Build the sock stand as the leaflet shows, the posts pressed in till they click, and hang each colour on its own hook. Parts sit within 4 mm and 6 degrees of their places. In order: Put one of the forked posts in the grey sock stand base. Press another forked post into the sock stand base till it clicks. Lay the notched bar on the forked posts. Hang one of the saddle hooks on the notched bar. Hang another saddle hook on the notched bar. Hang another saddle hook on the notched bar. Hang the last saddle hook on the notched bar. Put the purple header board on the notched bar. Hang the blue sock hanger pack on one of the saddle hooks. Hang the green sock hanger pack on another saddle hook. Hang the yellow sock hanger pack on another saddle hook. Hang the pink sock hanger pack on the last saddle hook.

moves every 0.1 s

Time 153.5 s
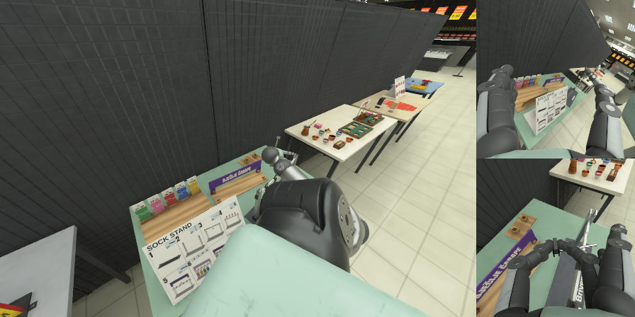C540 R556641428536558573591495459000t500490644i523589640m500508646r477580644e581616308 L391573247523507597591463481126t500576645i523426647m500426647r477426647e402508140 E440540

R539500510500519499500e503488520
R538502509500519499500e502486522
R538504508501519499500e500487522
R532510506501518499500e496490521
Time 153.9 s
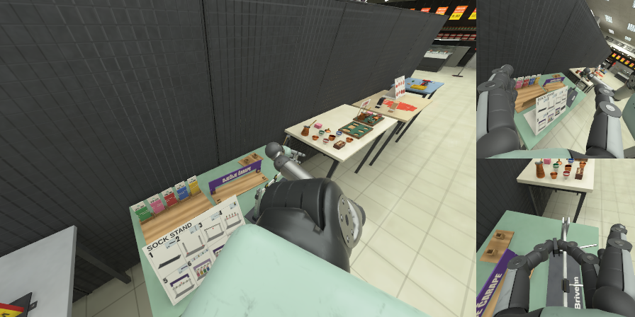C540 R572643432555557560576495435000t500490644i523589640m500508646r477580644e581611316 L391574247523507597591463481126t500576645i523426647m500426647r477426647e402508140 E440540

R523513503500516500500
R513508501500510500500
R505503499500504499500
hold
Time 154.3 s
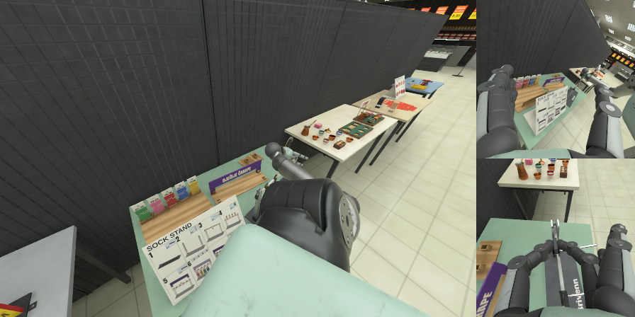C540 R577647432563557553567494426000t500490644i523589640m500508646r477580644e579609321 L391574247523507597591463481126t500576645i523426647m500426647r477426647e402508140 E440540

hold
hold
hold
R504503498502501501500
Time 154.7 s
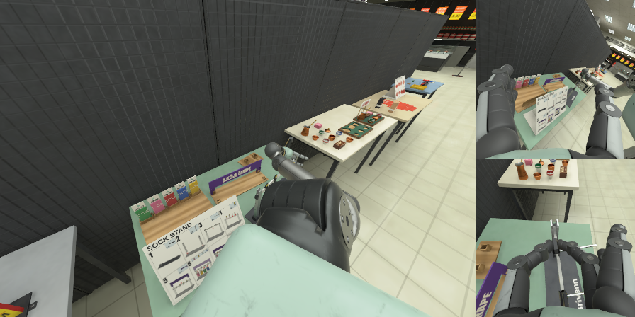C540 R577647432563557553567495426000t500490644i523589640m500508646r477580644e579609322 L391574247523507597591463481126t500576645i523426647m500426647r477426647e402508140 E440540

R506508497503502502500e497506496
R505511497e495508497
R502512499e495506499
R500512499501500500500e496504500
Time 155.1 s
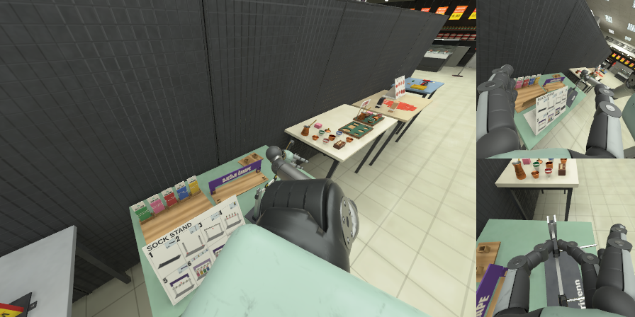C540 R579652432563557553566497425000t500490644i523589640m500508646r477580644e578612321 L391573247523507597591463481126t500576645i523426647m500426647r477426647e402508140 E440540

R500512499
R500512499
R501510499
R501505499
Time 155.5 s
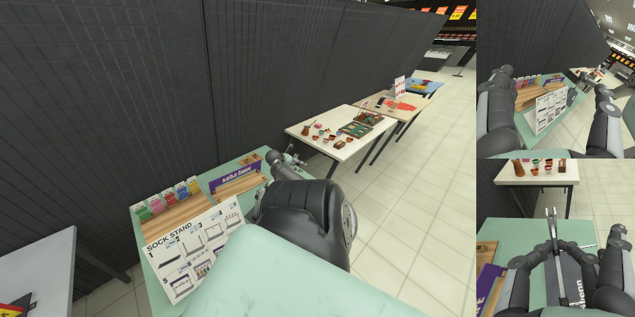C540 R579657432563556553566498425000t500490644i523589640m500508646r477580644e576613320 L391573247523507597591463481126t500576645i523426647m500426647r477426647e403508140 E440540

hold
R500500498
hold
hold
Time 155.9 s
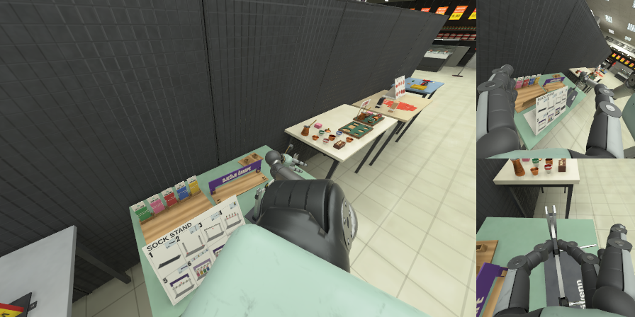C540 R579658432563556553566498425000t500490644i523589640m500508646r477580644e576613320 L391573247523507597591463481126t500576645i523426647m500426647r477426647e403508140 E440540

hold
Rt500506497m500491496r500499500
Rt500499500m500499500r500499500
Rm500501500r500501500
Rr500501500
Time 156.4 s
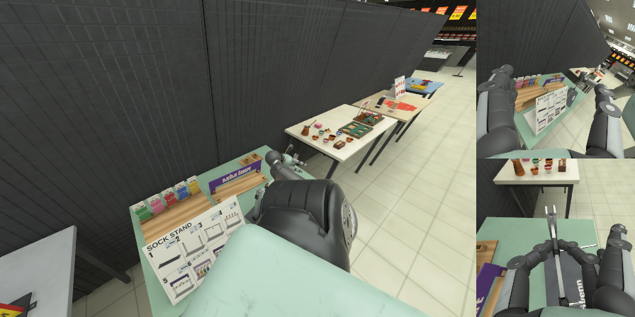C540 R579658432563556553566498425003t500488645i523589640m500509647r477580644e576613320 L391573247523507597591463481126t500576645i523426647m500426647r477426647e403508140 E440540

Rt500499500m500501500
hold
Rt500495500i500501499m500505500r500501499
Rt500491500i500507495m500509500r500511493
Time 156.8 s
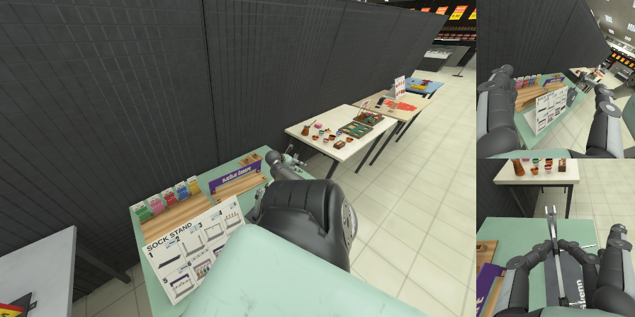C540 R579658432563556553566498425006t500487645i523589640m500511647r477580644e576613320 L391573247523507597591463481126t500576645i523426647m500426647r477426647e403508140 E440540

Rt500493500i500505496m500508500r500513492
Ri500511491m500505500r500515490
Rr500512491
Ri500508493r500510493
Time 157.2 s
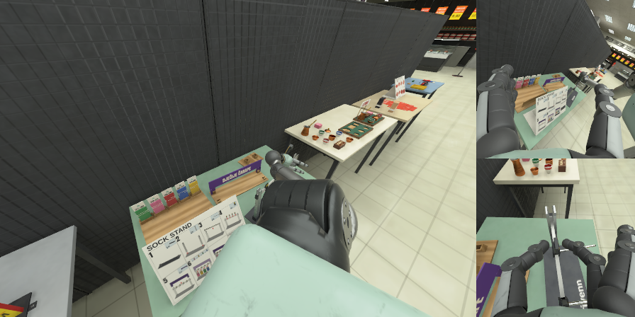C540 R579658432563556553566498425020t500480645i523597633m500518647r477595635e576613320 L391573247523507597591463481126t500576645i523426647m500426647r477426647e403508140 E440540

R496495495i500505496r500507495
R489487487500499500500
R478482481500495500500r500501499
R467481478501490500500
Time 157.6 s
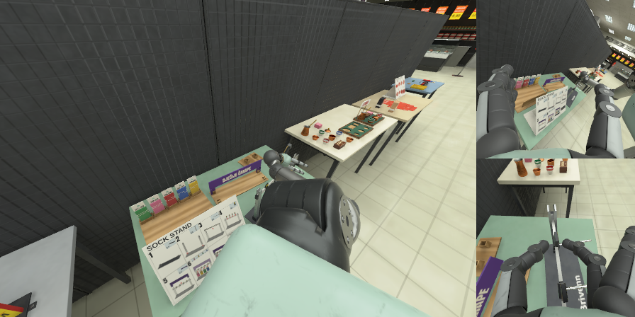C540 R573653427561556555568498427021t500480645i523603629m500518647r477602630e580611319 L391573247523507597591463481126t500576645i523426647m500426647r477426647e403508140 E440540

R458483478501486500500r500501499
R453485480501484500500r500503497
R451487483501483500500e512483502
R451490485501483501500r500503497e508486506
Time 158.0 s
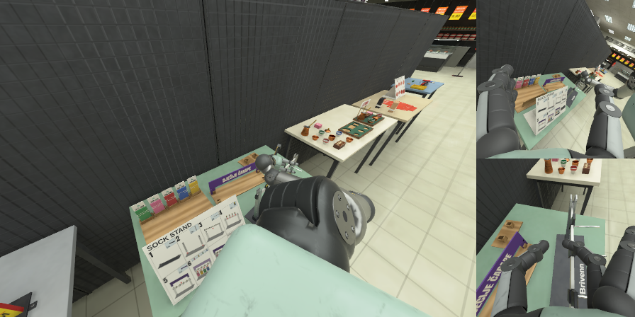C540 R553647420547555569583499444021t500480645i523602629m500518647r477601631e586604318 L391573247523506597591463481126t500576645i523426647m500426647r477426647e402508140 E440540

R450490486501483501500e503490509
R451490487502483501500e500492511
R449491487502482500500e499491511
R450492487501482500500e497494510
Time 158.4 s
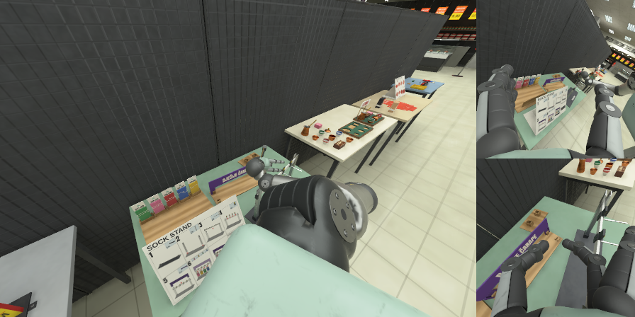C540 R531643414527554580595500467021t500480645i523602629m500518647r477601631e587599323 L391573247523507597591463481126t500576645i523426647m500426647r477426647e403508140 E440540

R450491487501482500500e496497508
R451492488501482501500e494502506
R449493488501482501500e493508503
R449493488501481501500
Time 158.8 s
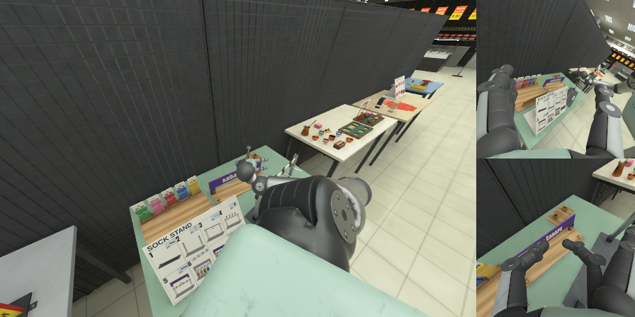C540 R508640410505553585600501494021t500480645i523602629m500518647r477601631e585598327 L391574247523507597591463481126t500576645i523426647m500426647r477426647e403508140 E440540

R450492489502481501500
R451493489502482501500e489514499
R449493488501482500500e487515500
R450494489501482500500e485517500
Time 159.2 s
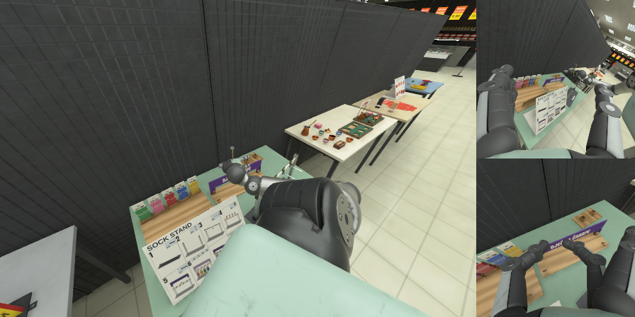C540 R485637405481550584598501521021t500480645i523602629m500519647r477601631e580604327 L391573247523507597591463481126t500576645i523426647m500426647r477426647e403508140 E440540

R450494489501482501500e483516501
R450493490501482501500e481514505
R450493490501483501500e478512509
R450494490500483500500e476511511
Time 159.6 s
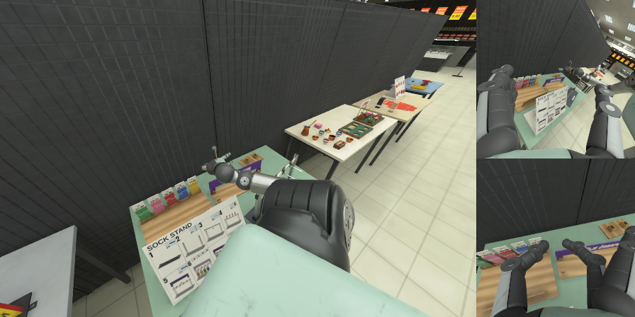C540 R462634401460548578589501546021t500480645i523602629m500519647r477601631e572610330 L391574247523507597591463481126t500576645i523426647m500426647r477426647e403508140 E440540

R451494491500484500500e474509513
R452494491501484501500e473508514
R457494491501486501500e475506512
R466494492500488500500e478504510
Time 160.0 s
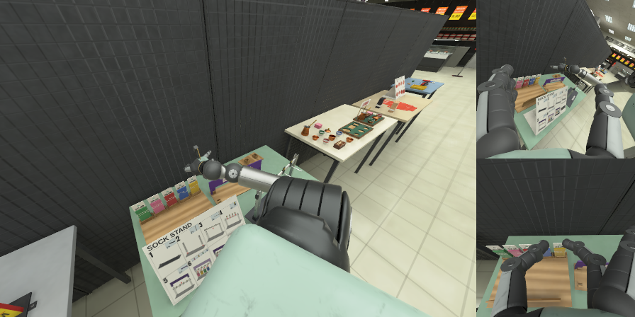C540 R441631397443547567576500565021t500480645i523602629m500519647r477601631e561613336 L391573247523507597591463481126t500576645i523426647m500426647r477426647e403508140 E440540

R478496495500492500500e484502507
R491498497
hold
hold
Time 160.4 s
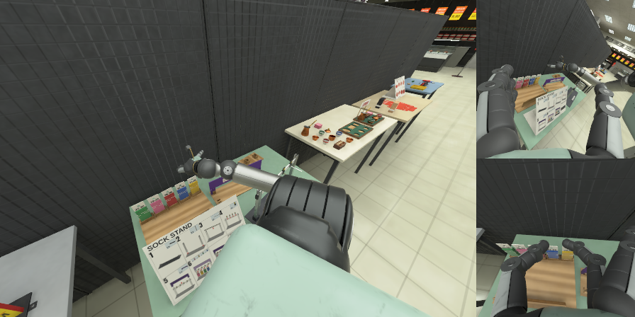C540 R435631396438547563572500570021t500480645i523602629m500519647r477601631e557614338 L391574246523507597591463481126t500576645i523426647m500426647r477426647e403508140 E440540

hold
hold
hold
R501499501
hold
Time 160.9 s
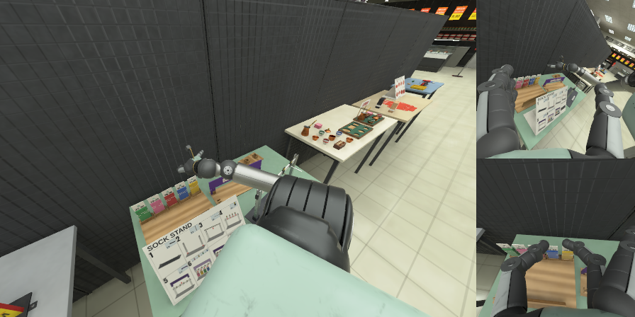C540 R435631396438547563572500570021t500480645i523602629m500519647r477601631e557614338 L391574247523507597591463481126t500576645i523426647m500426647r477426647e403508140 E440540

hold
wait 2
L500499499500500499500
L498500498499499498500
L496500497499499497500
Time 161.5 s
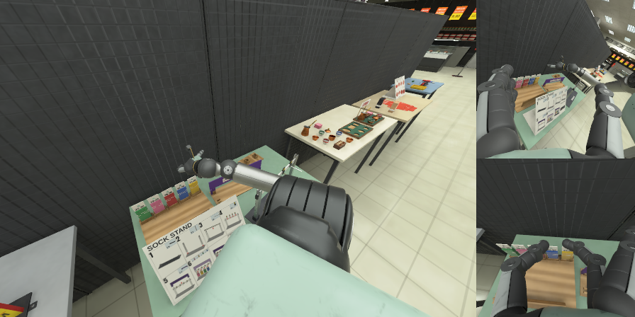C540 R435631396438547563572500570021t500480645i523602629m500519647r477601631e557614338 L391574246523507597590461482126t500576645i523426647m500426647r477426647e403508140 E440540

L495500496498498495500
L493501495498497493500e502505492
L491501494497497492500e503507489
L489501493497497490500e503507489
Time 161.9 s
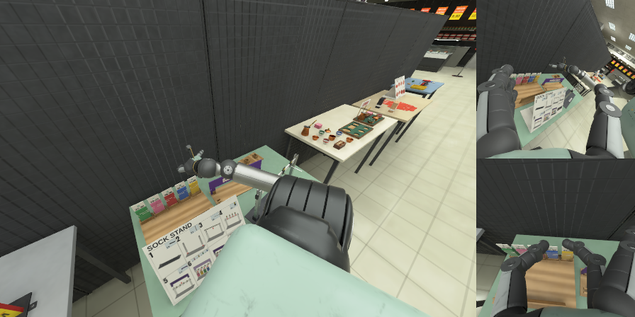C540 R435631396438547563572500570021t500480645i523602629m500519647r477601631e557614338 L387574245520508598587452486126t500576645i523426647m500426647r477426647e404510137 E440540

L487501492497496488500e503506490
L485502491496495487500e504507488
L483502490496494486500e505508487
L482503489496493483500e505510486
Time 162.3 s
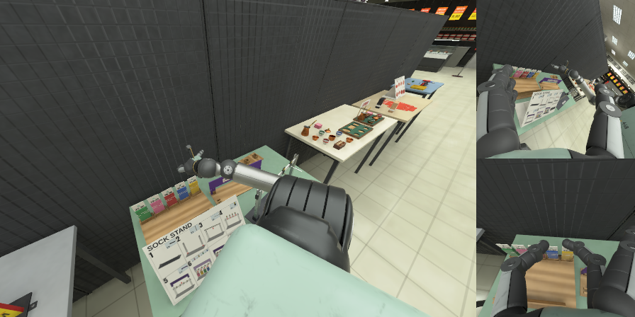C540 R435631396438547563572500570021t500480645i523602629m500519647r477601631e557614338 L380576241515510598576435495126t500576645i523426647m500426647r477426647e406513131 E440540

L481503488496493481500e505512485
R501499499 L480503487497493480500e505513485
L478504486497492478500e505514485
L478505486497491477500e506514485
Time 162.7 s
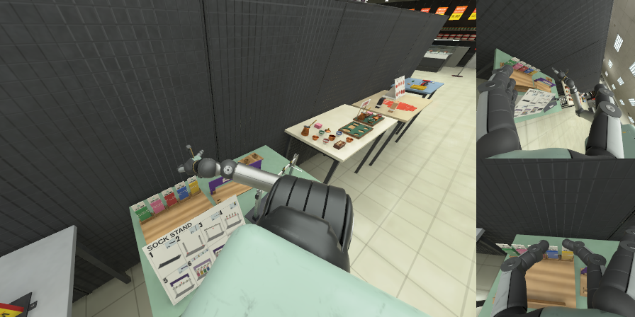C540 R435630396438547563572500570021t500480645i523602629m500519647r477601631e557614338 L370577236508512599553415506126t500576645i523426647m500426647r477426647e409518125 E440540

L477505485497490475500e506517484
L476506484498490473500e506519484
L477507483499490471500e505520485
L476508483500489469500e505522486
